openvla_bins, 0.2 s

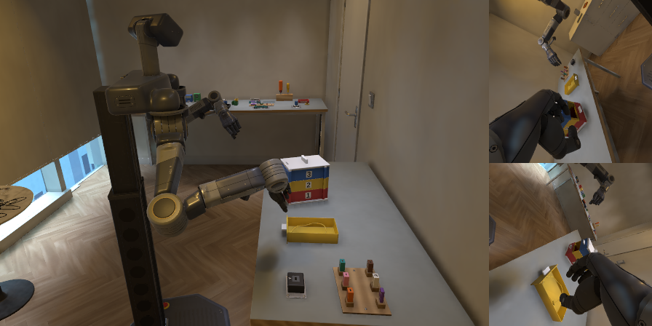R 127 140 1113, 42 75 51, -22 -46 86, 33, tips 15 23 124, 21 71 126, 4 71 125, -12 71 121, -28 74 109. L -46 -119 1627, 47 84 27, -15 -23 96, 12, tips 17 -28 106, 18 -66 108, 6 -43 74, -10 -40 66, -22 -39 59. Base. Camera 1570, -4 -93 -36

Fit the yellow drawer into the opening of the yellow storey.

150 141 150 128 128 128 88 128 128 128 128 128 128 128 128 128 128 128 128 128 128 128 128 128 128 128 128 128 32 128 128 128 128 128 128 128 128 128 128 128 128 128 128 128 128 128 128
